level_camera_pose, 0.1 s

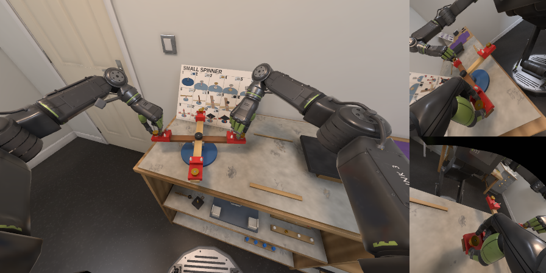R 151 374 409, 0 100 0, -67 0 -74, 19, tips 15 23 125, 15 71 126, 7 43 74, -10 40 66, -21 39 59. L -202 376 419, 1 100 0, -97 1 25, 9, tips 16 -30 124, 15 -63 125, 7 -45 63, -10 -43 56, -22 -42 51. Base. Head 3 44. Camera 510, 0 69 72, 100 0 0
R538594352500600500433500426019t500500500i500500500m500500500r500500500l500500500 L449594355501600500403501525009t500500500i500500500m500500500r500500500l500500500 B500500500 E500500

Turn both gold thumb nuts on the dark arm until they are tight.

Rt500499500m500501499r500500499 L449594355500600500403500524000t501485495i503516495r500501500
